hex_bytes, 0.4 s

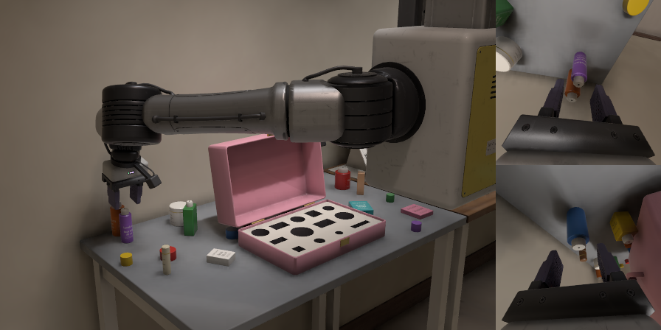R 90 465 1560, -40 90 -18, 41 0 -91, 58. L -304 467 1248, -14 98 17, -77 0 -63, 45. Base. Camera 580, 0 29 96, 100 1 0

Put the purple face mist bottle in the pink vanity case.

80080080080080080062082A8039B4800800800842800800800
